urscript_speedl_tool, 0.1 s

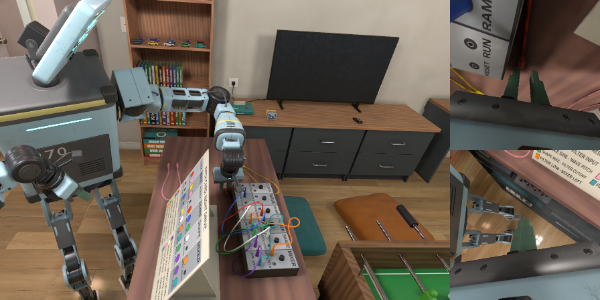R -376 596 610, 33 85 41, 77 0 -63, 0. L 48 751 862, -7 94 35, -98 0 -20, 19. Base. Camera 781, 4 55 83, 100 -7 0

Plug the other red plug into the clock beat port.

speedl(in_tool([0.000, 0.000, 0.000, 0.00, 0.00, 0.00]), a=5) # right
rq_move(254) # right
speedl(in_tool([0.008, -0.022, -0.004, -0.03, 0.38, 0.01]), a=5) # left
rq_move(211) # left
set_base([0.000, 0.000, 0.00])
